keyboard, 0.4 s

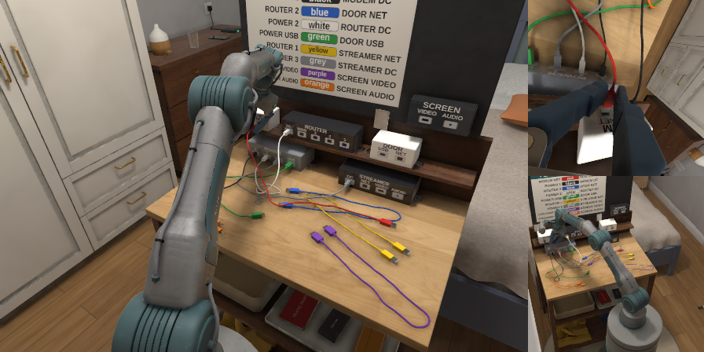R -67 512 1053, -24 93 26, -79 -35 51, 14. Base. Camera 645, -3 56 83, 100 5 0

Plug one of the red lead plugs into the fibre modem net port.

> d6 w9 x7
